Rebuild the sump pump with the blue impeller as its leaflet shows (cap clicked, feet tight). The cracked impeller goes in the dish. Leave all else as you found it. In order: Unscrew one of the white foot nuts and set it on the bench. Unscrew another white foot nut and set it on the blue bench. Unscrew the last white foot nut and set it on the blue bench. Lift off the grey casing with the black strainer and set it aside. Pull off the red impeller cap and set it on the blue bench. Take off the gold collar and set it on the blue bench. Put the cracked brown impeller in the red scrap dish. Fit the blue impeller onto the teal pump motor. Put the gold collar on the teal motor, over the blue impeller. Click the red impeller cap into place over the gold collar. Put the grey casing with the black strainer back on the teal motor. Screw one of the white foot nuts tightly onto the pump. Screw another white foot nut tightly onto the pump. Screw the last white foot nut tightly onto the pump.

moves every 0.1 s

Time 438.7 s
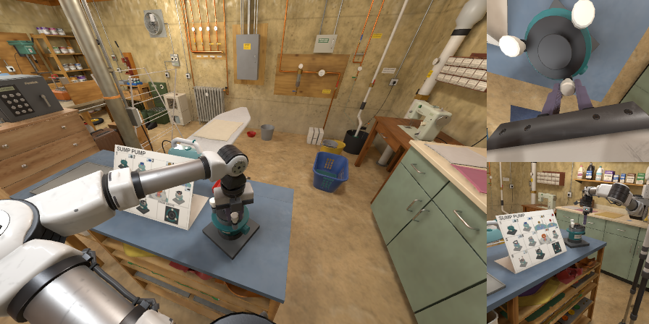C535 R493617333500600500594500534026e422552277

R500499500500441499500e501500500
R500499500500440499500e500502500
R500499500500440499500e500500499
R500499500500440499500
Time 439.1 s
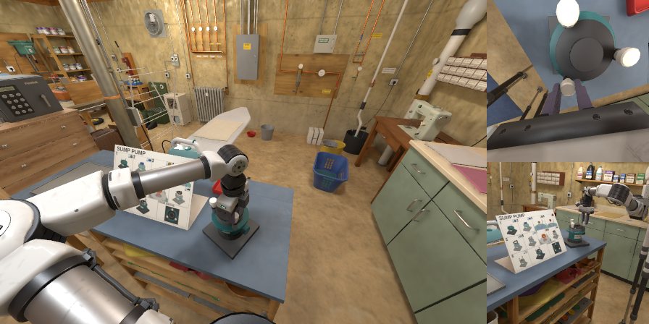C535 R493617333500600500535500594026e422552277

R500499500500440500500e504485496
R500499500500444500500e500498499
R500499500500465500500
R500499500500487500500
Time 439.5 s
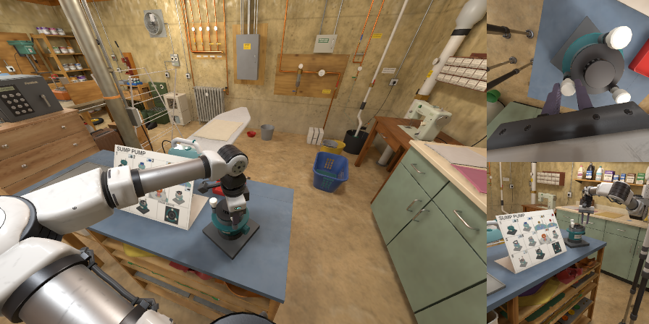C535 R493617333500600500472500596026e422550277

hold
hold
R500499500500500500510
R500499500500500500508
hold
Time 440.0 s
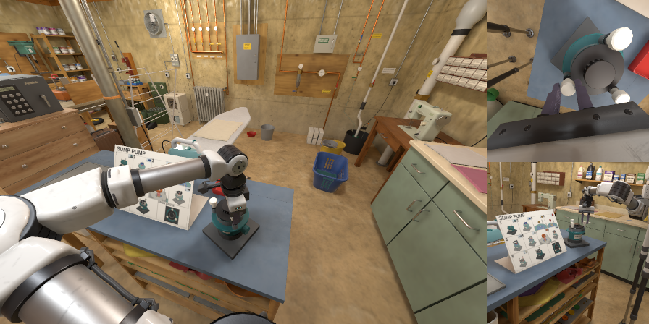C535 R493617333500600500471500596033e422550277

R500500500
R500501500500504500500
R500501500500524500500e496513503
R500500500500546500500
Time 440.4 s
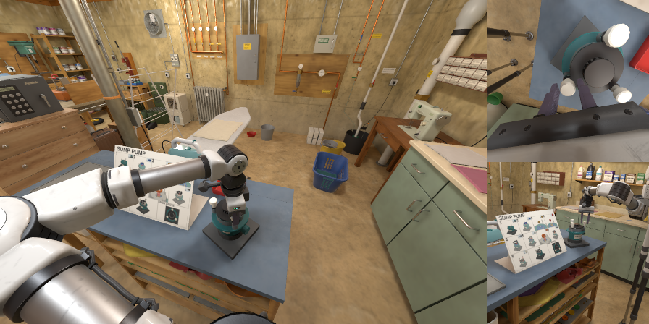C535 R493617333500600500485500599034e422552277

R500500500500557500500
R500500500500560500500
R500500500500560500500
R499500500500560500500
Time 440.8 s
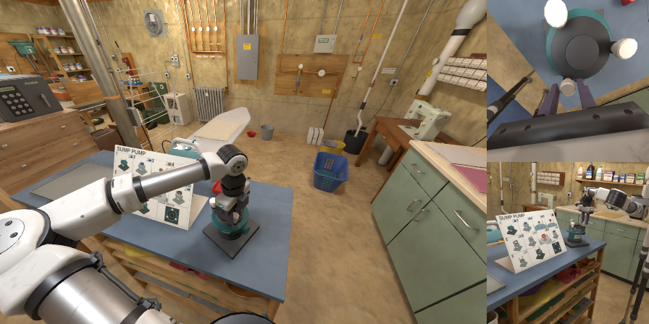C535 R493617333500600500565500576034e420560280

R499500500500560500500e497522505
R500501500501560500500
R500501500501559500500
R500500500500559500500
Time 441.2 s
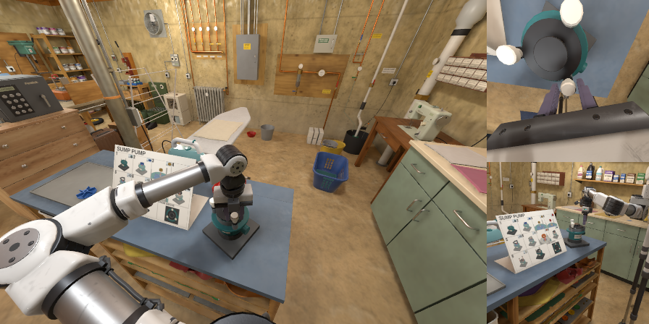C535 R493617333500600500600500499034e419569281

R500500500500560500500e501507503
R500500500500560500500e501497500
R500500499500560500500
R500500500500560500500e500499500
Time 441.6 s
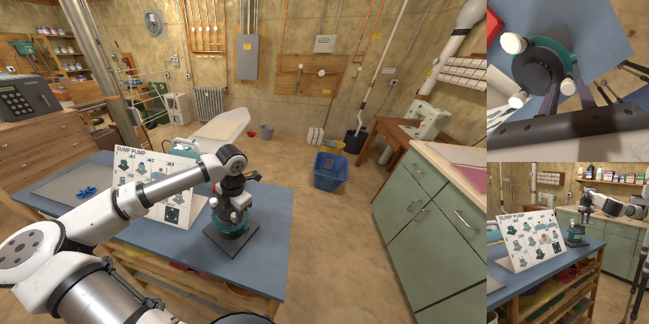C535 R493617333500600500563500422034e419571282

R500500500500560500500e500495499
R499500500501559500500
R500500500501559500500e499505500
R500500500500560500500e500496499
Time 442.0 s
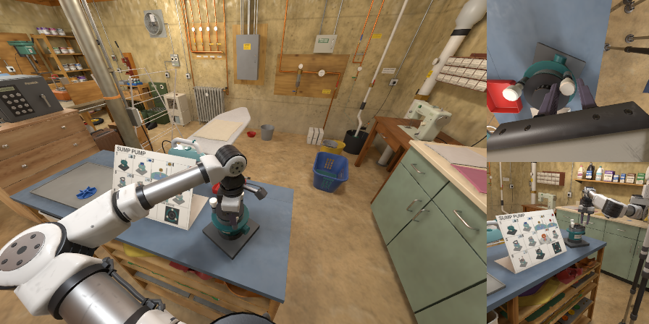C535 R493617333500600501481501402034e419571282

R500500500500560500500
R500500500500560500500e501504502
R500500500500560500500e501496500
R500500500500560501500
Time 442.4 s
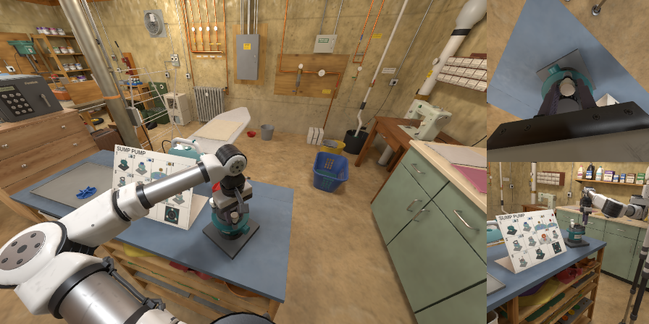C535 R493617333500600500412500452034e419570282

R500500500501560500500e501501501
R500500500500560500484e500495499
R500500500500559500500
R500500500500555500500
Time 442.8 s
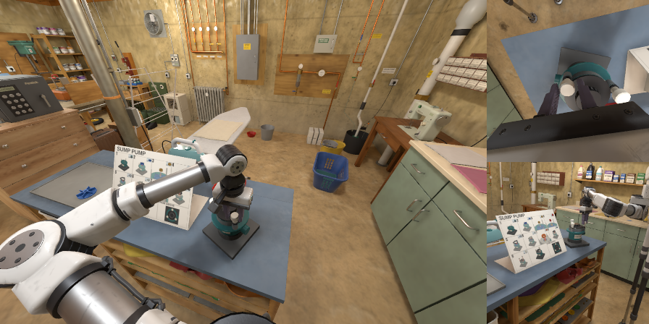C535 R493617333500600500407500537034e419571282

R500500500500536500500
R499500500500510500500
R499500500500478500500
R499500500500453500500
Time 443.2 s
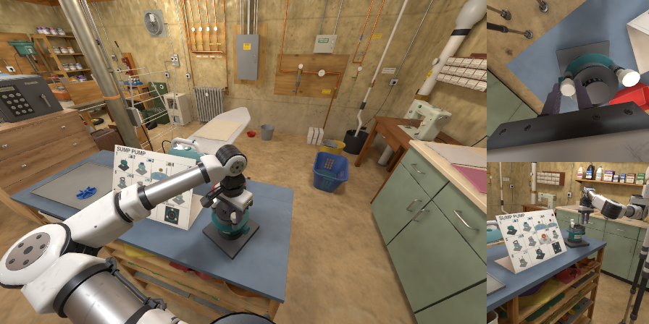C535 R493617333500600500415501553026e419573283

R499500500500442500500
R499500500500439500500
R499500500500439500500
R499500500500439500500
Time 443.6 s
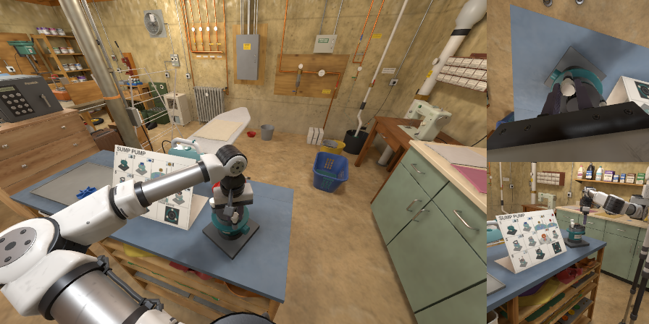C535 R493617333500600500404500472026e419566281

R500500500499439500500
R500500500499439500500
R499500500500439500500
R499500500500439500500
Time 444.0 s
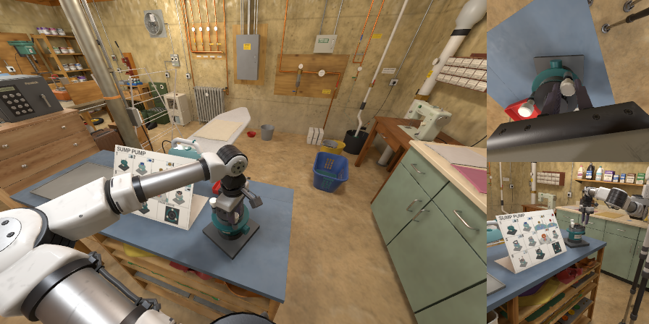C535 R493617333500600500461500408026e420557278

R499500500499440500500e504483496
R500499500499440500500e502493499
R500499500500439500500e502494499
R500499500500439499500e500501500
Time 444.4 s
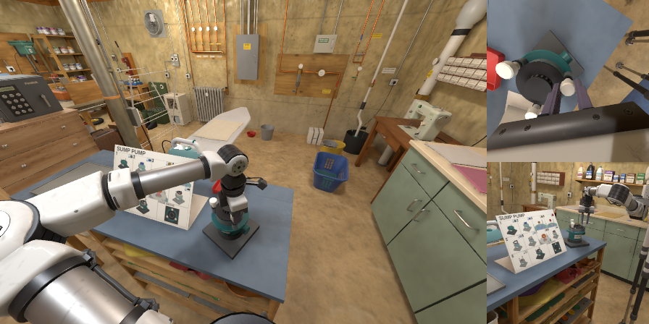C535 R493617333500600500546501411026e422552277

R500499500500440499500
R500499500499441499500e499502500
R500499500499441499500e500501500
R500499500500440499500e498507501
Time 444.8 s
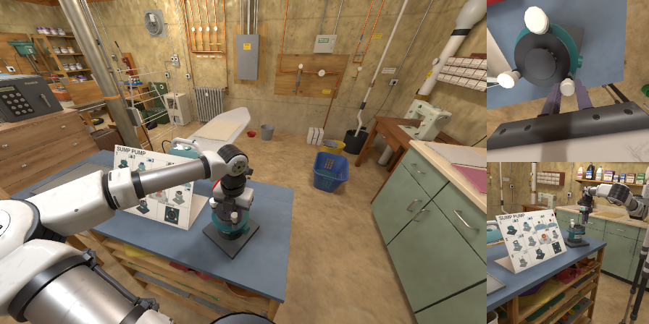C535 R493617333500600500598500478026e422552277

R500499500500440499500e499501499
R500499500500440499500e499501499
R500499500500440499500e500500499
R500499500500440499500e500498498
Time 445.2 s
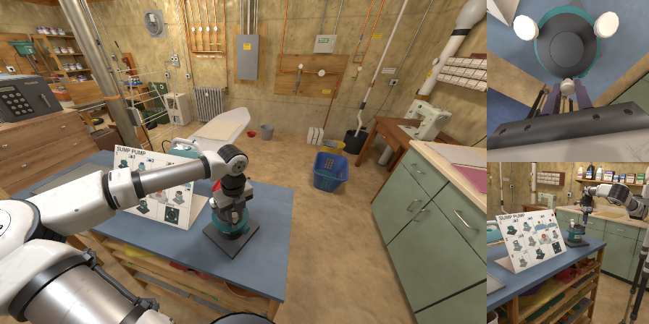C535 R493617333500600500579500561026e422552278

R500499500500440500500e499500499
R500499500500440500500
R500499500500441499500e504485495
R500499500500445500500e500496498
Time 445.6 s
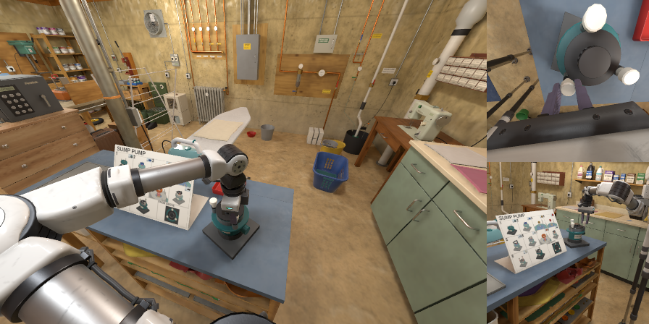C535 R493617333500600500504500600026e423549277

R500499500500464500500e498506501
hold
hold
hold
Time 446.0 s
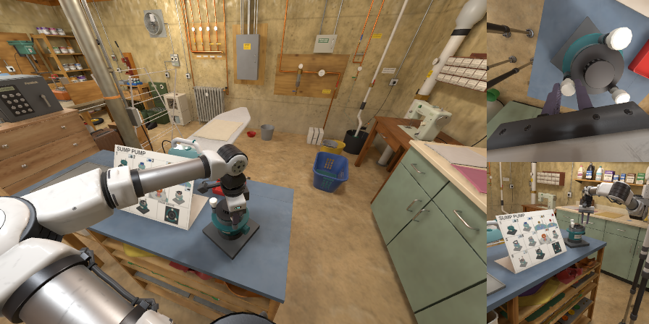C535 R493617333500600500472500596026e422550277

R500499500500500500510
R500499500500500500508
R500500500
hold
hold
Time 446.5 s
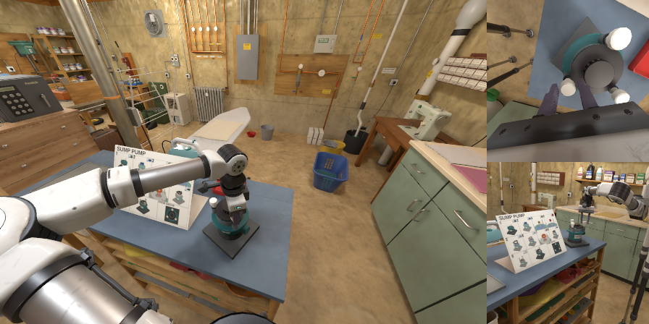C535 R493617333500600500472500596036e422550277

hold
R500500500500513500500
R500500500500536500500
R500500500500553500500e495522506
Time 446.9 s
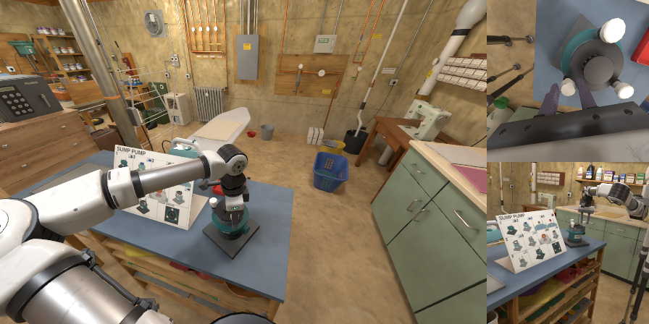C535 R493617333500600500495500600034e422553278

R500500500501559500500
R500500500501560500500
R499500500500560500500
R500500500500560500500
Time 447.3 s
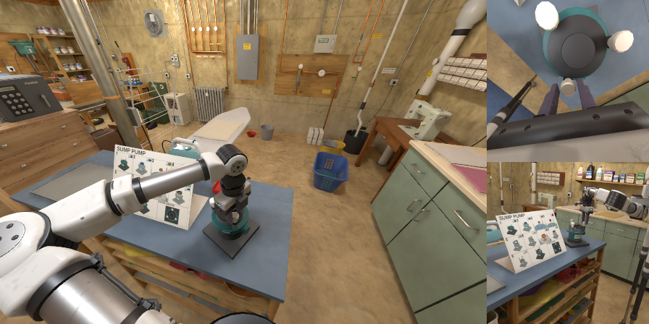C535 R493617333500600500574500568034e420562280

R500500500500559500500
R500500500500559500500e499519506
R500500500500560500500
R500501500501560500500
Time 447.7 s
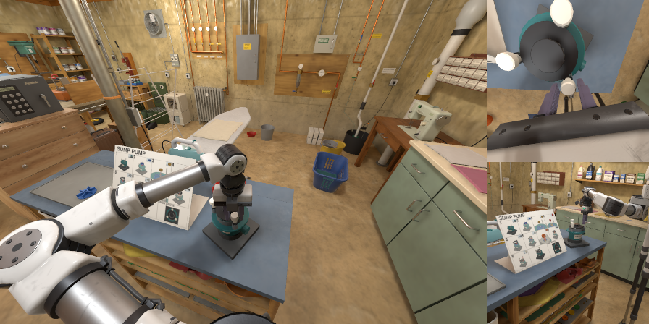C535 R493617333500600500599500487034e419570282

R500500500501560500500e500498499
R500500500500559500500
R499500500500559501500e499501500
R500500500500560500500e500496499
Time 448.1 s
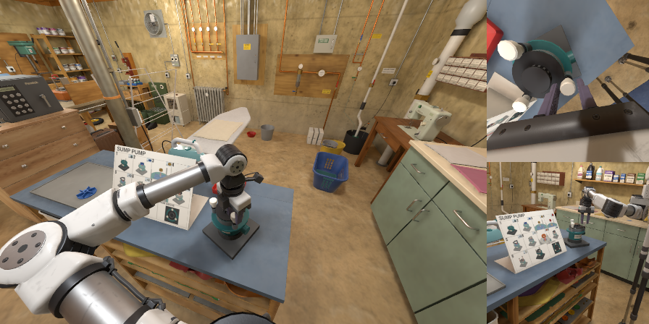C535 R493617333500600500554500416034e419571282

R500500500500560500500
R500500500500560500500e499506501
R500500500500560500500e500496499
R500500500500559500500
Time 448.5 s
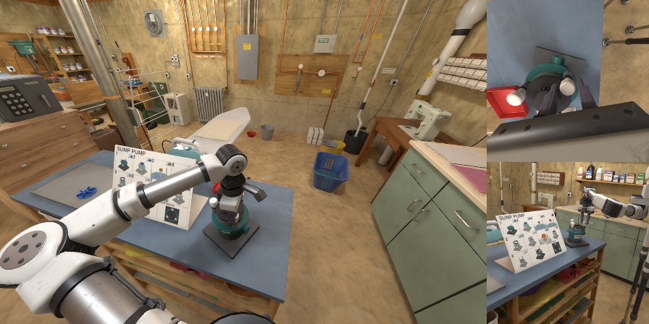C535 R493617333500600500469500405034e419570282

R500500500500559500500e499502500
R500500500500560500500e500496499
R500500500500560500500
R500500500500560500500e499506501
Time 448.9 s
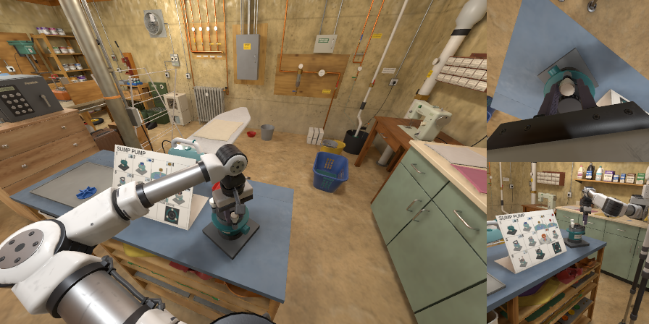C535 R493617333500600500407500462034e419571282

R500500500500560500500e500496499
R500500500501559500484
R500500500501559500500
R500500500500547500500
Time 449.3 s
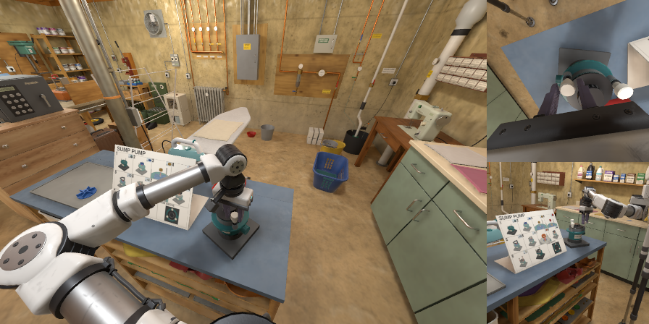C535 R493617333500600500412500547034e419573283

R500500500500524500500
R499500500500493500500
R499500500500464500500
R499500500499446500500
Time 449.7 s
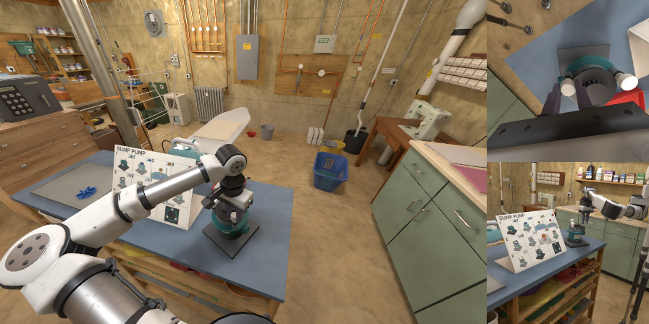C535 R493617333500600500411500545026e419573282

R499500500499440500490
R500500500499439500500
R500500500499439500500e502477495
R499500500499439500500
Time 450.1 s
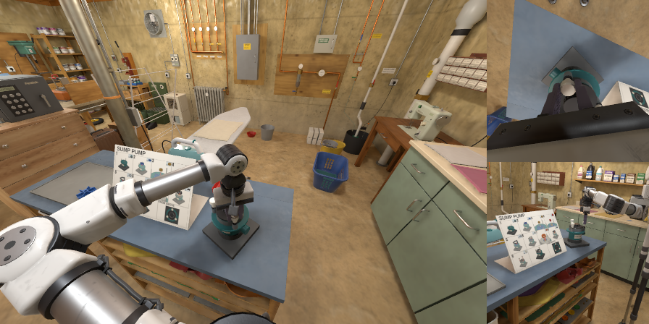C535 R493617333500600500408500461026e419565281

R499500500499440500500
R500500500499440500500
R500500500500440500500
R500500500500439499500
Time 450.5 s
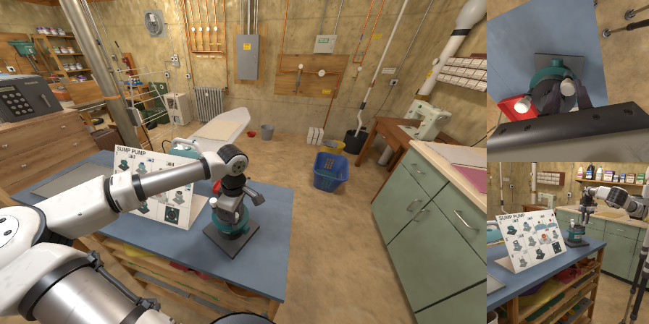C535 R493617333500600500471500404026e421556278

R500500500500440499500e502491497
R500500500500440500500e500497499
R500500500500440499500e501498499
R500499500500440499500e500500499
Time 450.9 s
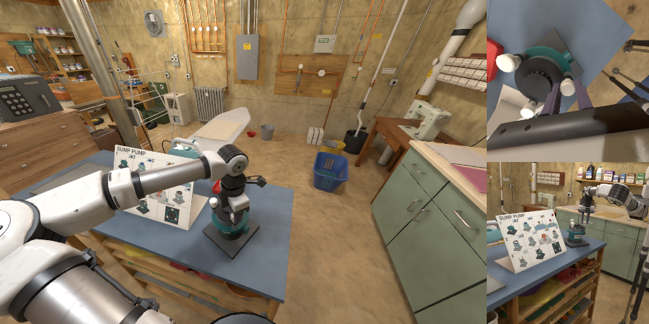C535 R493617333500600500556500417026e422552277

R500499500500441500500e499502500
R500499500500441499500e499503500
R500500500500440499500e501497499
R500500500500440500500e500501501
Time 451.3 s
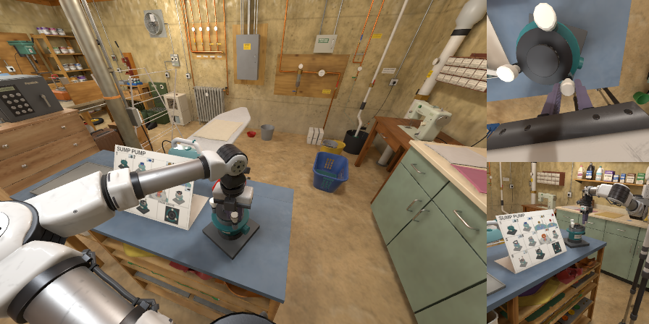C535 R493617333500600500599500490026e422552277

R500500500499440500500
R500500500500441500500e500500500
R500499500500441500500e500500500
R500499500500440500500e499505502
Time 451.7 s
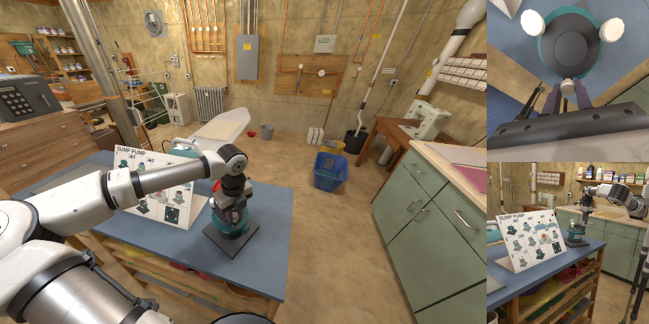C535 R493617333500600500572500569026e422552277

R500499500500440500500e500499500
R500498500500440500500
R500497500500440500500e506480495
R500497500500453500500e502491497
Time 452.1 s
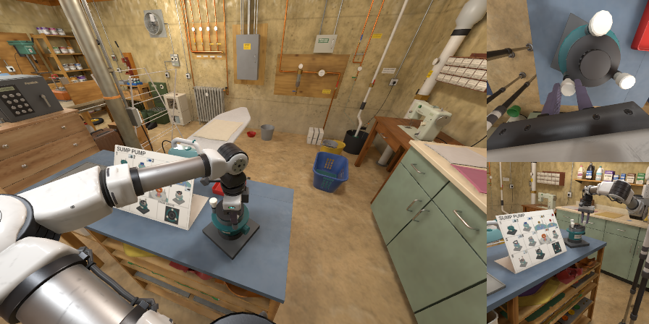C535 R493616333499600500492500600026e423548276

R500498500500477499500
hold
R500500500
hold
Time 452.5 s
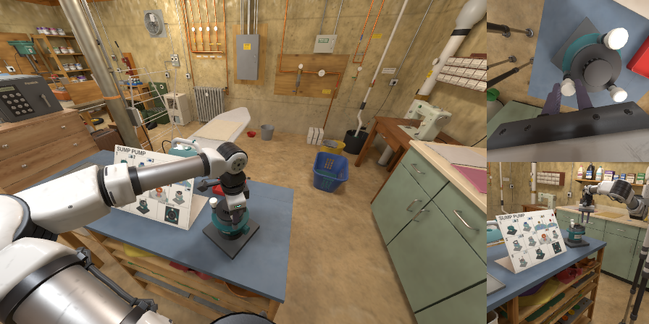C535 R493615333500600500472500596026e423548276

R500495500
R500485500
R502479499500505500500
R505481498500514500500
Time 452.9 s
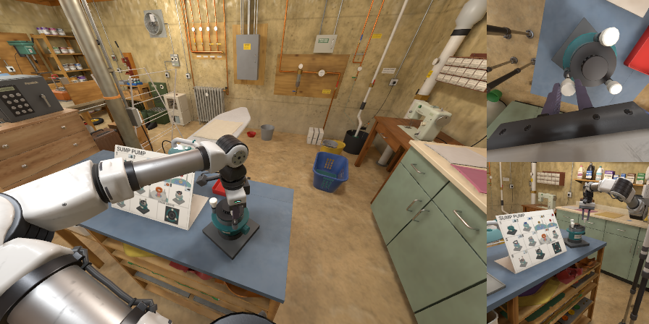C535 R493609333500600500478500597026e423546275

R510489496499527500500
R515498495500541500500
R518505493500550500500e500522520
R519506493500554501500e500524522
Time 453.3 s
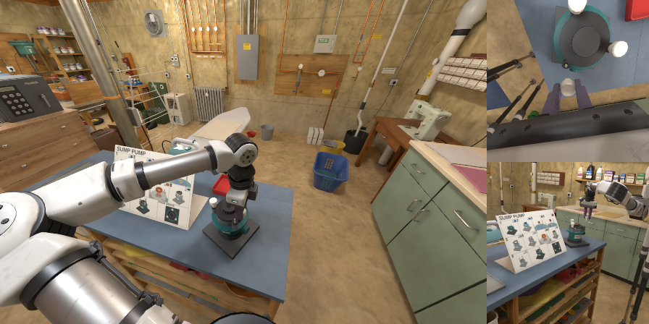C535 R500609330500600500538500592026e423551280

R519507493500554500500
R519508493500554500500
R519511493500554500500
R519515493501554500500
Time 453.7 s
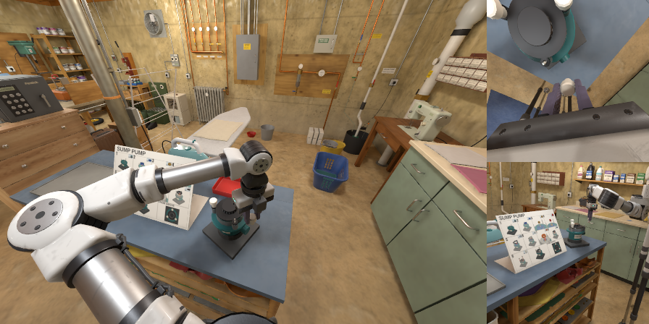C535 R508613327500600500593500537026e425560290

R519520493500554500500
R519524494500554500500e509529522
R519528494500554500500
R519531493500554500500
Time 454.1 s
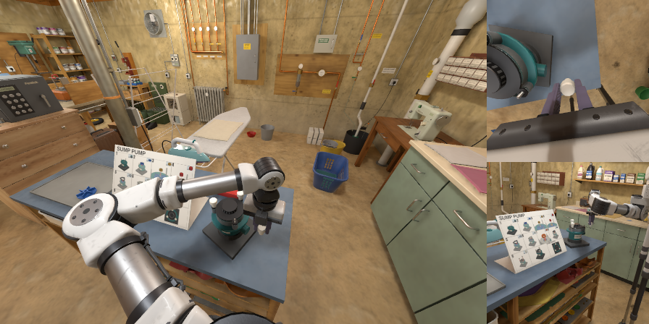C535 R516623325500600500591500459026e429572299

R519532493500554500500
R519532494500554499500
R518536494500551499500
R515544494500544500500
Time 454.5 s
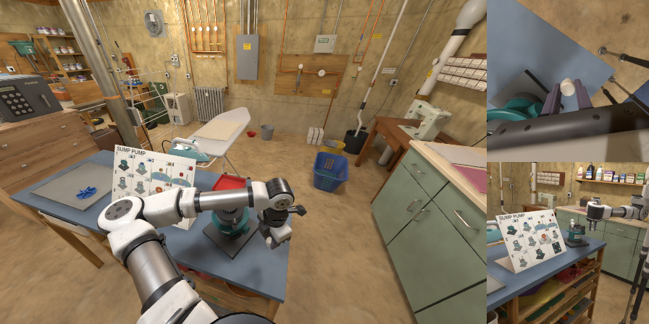C535 R524638322500600500538500407026e434582306

R510544496501530500500
R505536499501514500500
R501526500
R500517500e500511499
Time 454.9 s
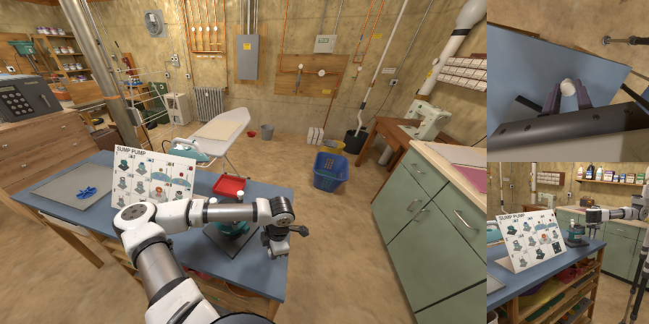C535 R526653321500600500519500402026e437589308

R500509500e498509498
hold
hold
R500502500499500500514
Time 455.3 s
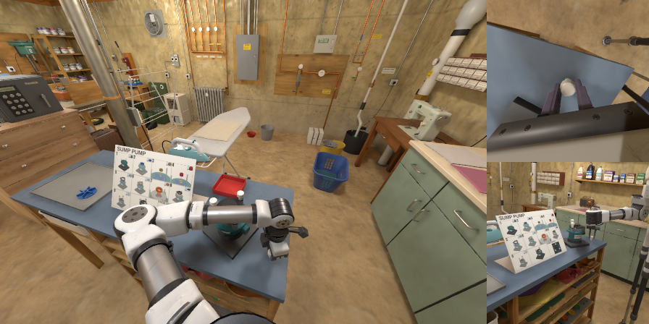C535 R526653321500600501519500402026e436591308

R500501500
hold
hold
hold
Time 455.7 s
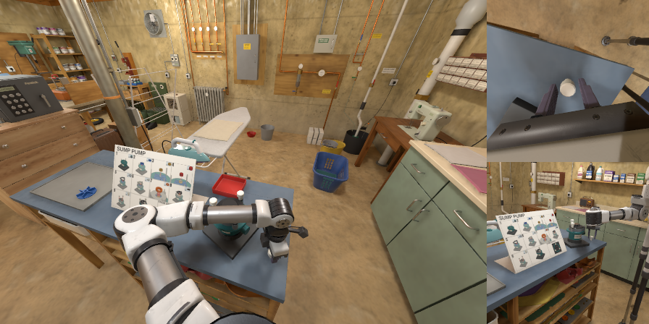C535 R526653321500600500519500402040e436591308

hold
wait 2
R500488500
R499475501500501500500
R496462505500510500500
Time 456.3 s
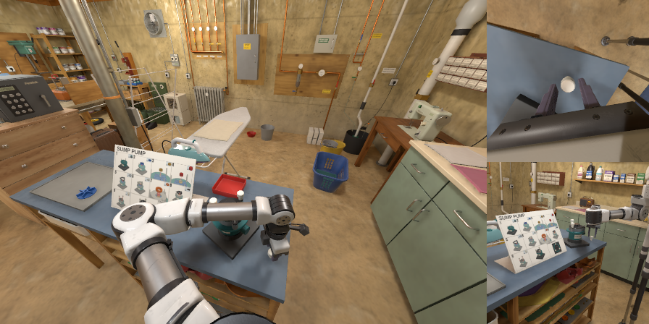C535 R526648321500600500518500402040e436588308

R491455511500520500500
R487453516500529500500
R485455520500536500500
R483457524500542500500
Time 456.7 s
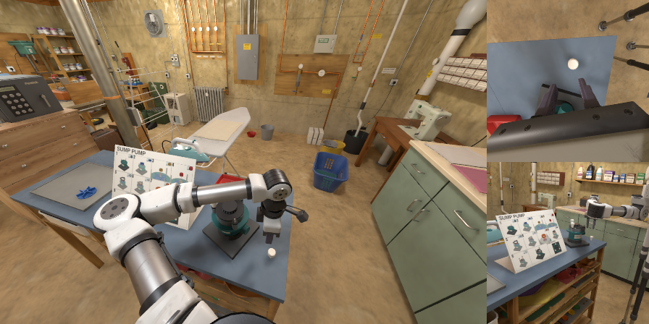C535 R521629327500600500480500402040e433578305

R481459526500546500500e494478491
R479465527500548500500e495474490
R478471528500550500500e496474490
R479478529500551500500e497484493
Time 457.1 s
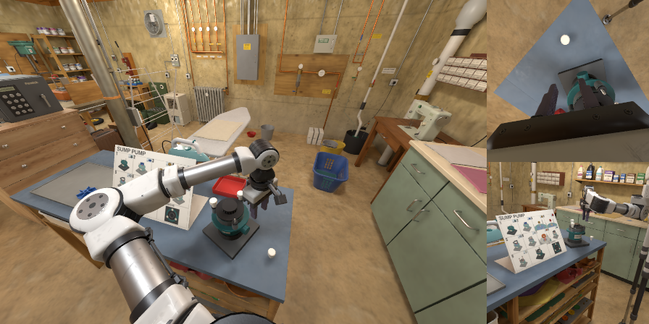C535 R512614339501600500422500438040e431569301

R479482529501551500500e499484494
R479484529501552500500e500487496
R479484528501551500500e501485496
R480486527501549500500e502493500
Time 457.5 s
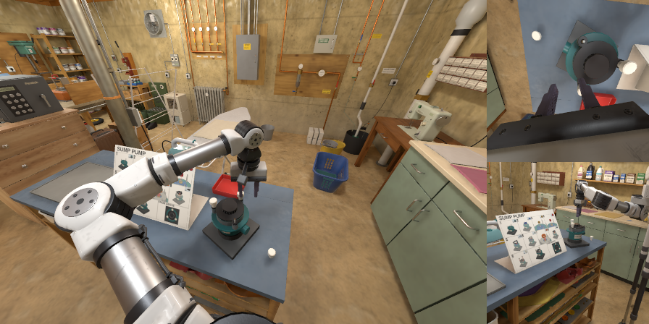C535 R503607351501600500400501508040e431563299

R481490525501545501500e502502503
R487503517501531501500
R494514509500516500500
R498513503500506500500
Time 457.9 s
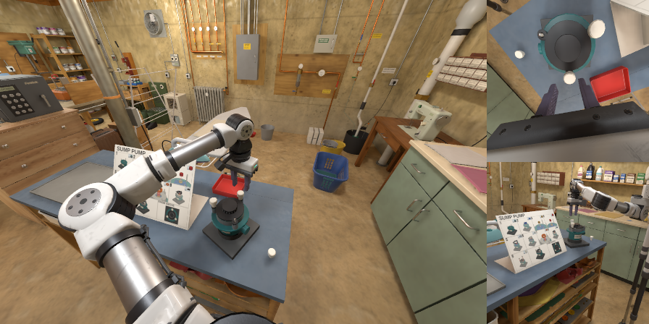C535 R498607359500600500415500552040e431565300

hold
hold
hold
hold
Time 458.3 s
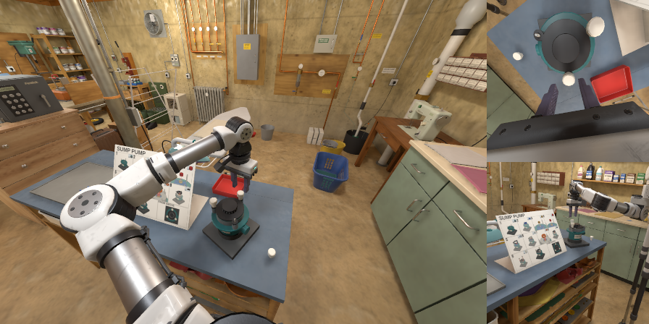C535 R497608359500600500415500553040e431566300

R500509501500503500500
R499518501500505500500
R499523501500505500500
R499521500500505500476
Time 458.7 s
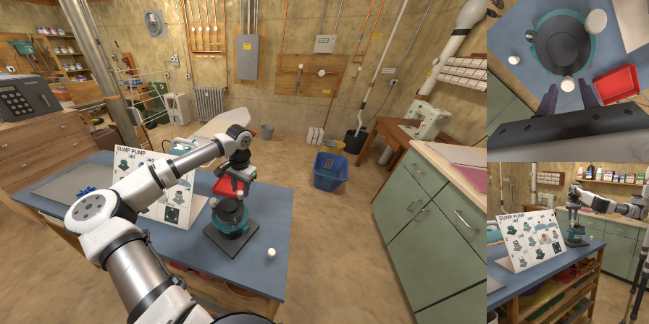C535 R497616359500600500419500558040e430570300

R499513500
R500505500
hold
hold
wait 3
